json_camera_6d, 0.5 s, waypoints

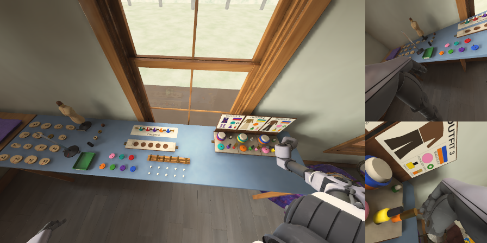R 738 176 862, 59 51 63, 50 -84 21, 0, tips 21 44 80, 20 45 124, 5 44 74, -11 40 66, -27 37 59. L -482 468 487, 0 59 81, 59 65 -47, 96, tips 15 12 123, 26 -105 124, 5 -106 125, -16 -106 122, -40 -102 103. Base. Camera 908, 0 -59 -81
{"right": {"position": [0.738, 0.176, 0.862], "rotation": [-0.637, -0.195, 0.746, 0.501, -0.840, 0.209], "gripper": 0.000, "thumb": [0.021, 0.044, 0.080], "index": [0.020, 0.045, 0.124], "middle": [0.005, 0.044, 0.074], "ring": [-0.011, 0.040, 0.066], "little": [-0.027, 0.037, 0.059]}, "left": {"position": [-0.482, 0.468, 0.487], "rotation": [0.807, -0.478, 0.347, 0.591, 0.652, -0.475], "gripper": 0.096, "thumb": [0.015, 0.012, 0.123], "index": [0.026, -0.105, 0.124], "middle": [0.005, -0.106, 0.125], "ring": [-0.016, -0.106, 0.122], "little": [-0.040, -0.102, 0.103]}, "base": [0.000, 0.000, 0.000]}

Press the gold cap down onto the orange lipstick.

{"right": {"position": [0.740, 0.179, 0.862], "rotation": [-0.578, -0.498, 0.646, 0.733, -0.665, 0.144], "gripper": 0.000, "thumb": [0.021, 0.044, 0.080], "index": [0.021, 0.046, 0.124], "middle": [0.005, 0.043, 0.075], "ring": [-0.011, 0.040, 0.066], "little": [-0.027, 0.037, 0.059]}, "left": {"position": [-0.482, 0.468, 0.487], "rotation": [0.807, -0.478, 0.347, 0.591, 0.652, -0.475], "gripper": 0.096, "thumb": [0.015, 0.012, 0.123], "index": [0.026, -0.105, 0.124], "middle": [0.005, -0.106, 0.125], "ring": [-0.016, -0.106, 0.122], "little": [-0.040, -0.102, 0.103]}, "base": [0.000, 0.000, 0.000]}
